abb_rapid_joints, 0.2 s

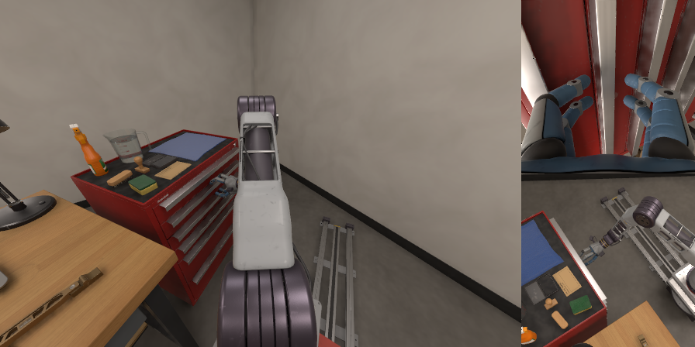R joints 65 59 102 108 62 18, 745 -496 828, 93 -1 -36, -36 0 -93, 49, tips 19 -33 146, 18 32 147, -18 32 147, -18 -32 147. Torso joints 403. Camera 248 107 1394, 31 -78 -54, -93 -37 0
MoveAbsJ [65.3,59.5,102.2,107.6,62.1,18.4], vmax, fine, tool0;
g_MoveTo 48.6;
Set_thumb [18.5,-32.5,146.5];
Set_index [18.4,32.1,146.5];
Set_middle [-18.4,32.3,146.9];
Set_ring [-18.4,-32.4,146.8];
Set_torso [402.9];

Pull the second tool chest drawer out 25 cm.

MoveAbsJ [64.0,60.2,100.9,108.8,61.4,18.8], vmax, fine, tool0;
Set_thumb [18.5,-32.6,146.4];
Set_index [18.4,32.4,146.6];
Set_middle [-18.4,32.7,147.0];
Set_ring [-18.4,-32.7,147.0];
